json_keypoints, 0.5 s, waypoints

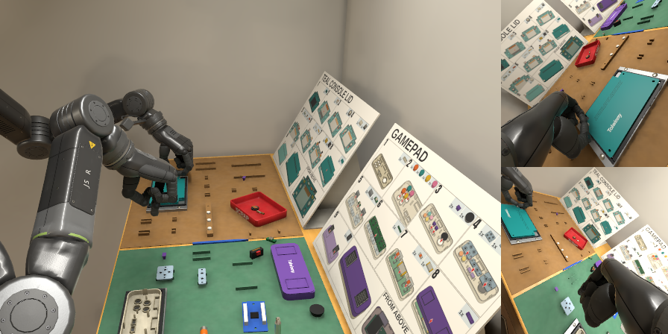R 376 -148 131, 0 0 -100, 98 22 0, 0, tips 21 44 80, 17 47 124, 6 43 74, -10 40 66, -22 38 60. L 497 222 20, 0 0 -100, -80 60 0, 0, tips 17 -40 107, 19 -52 108, 6 -44 74, -10 -40 66, -21 -39 59. Base. Camera 279 -889 538, 33 85 -41, 93 -36 -1
{"right": {"points": [376.2, -147.8, 250.6, 366.3, -149.9, 130.6, 385.8, -145.6, 130.6], "thumb": [21.3, 44.0, 80.3], "index": [17.4, 46.7, 124.1], "middle": [6.4, 43.3, 74.2], "ring": [-9.9, 40.2, 66.1], "little": [-22.1, 38.4, 59.7]}, "left": {"points": [496.8, 222.4, 139.6, 489.1, 228.4, 19.5, 505.1, 216.4, 19.6], "thumb": [17.3, -40.4, 107.1], "index": [19.0, -52.1, 108.4], "middle": [6.4, -43.5, 74.2], "ring": [-9.6, -40.0, 66.0], "little": [-21.1, -39.2, 59.3]}, "base": [0.0, 0.0, 0.000]}

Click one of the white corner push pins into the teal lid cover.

{"right": {"points": [375.3, -148.0, 250.9, 365.4, -150.2, 130.9, 384.9, -145.9, 130.9], "thumb": [22.2, 44.5, 80.2], "index": [17.7, 46.6, 124.0], "middle": [6.6, 43.4, 74.3], "ring": [-9.9, 40.2, 66.4], "little": [-22.2, 38.3, 59.6]}, "left": {"points": [495.8, 222.1, 126.9, 488.1, 228.0, 6.8, 504.2, 215.9, 6.9], "thumb": [19.3, -54.8, 96.6], "index": [22.5, -36.7, 98.1], "middle": [6.5, -43.6, 68.5], "ring": [-9.5, -39.9, 61.0], "little": [-21.2, -39.2, 56.0]}}
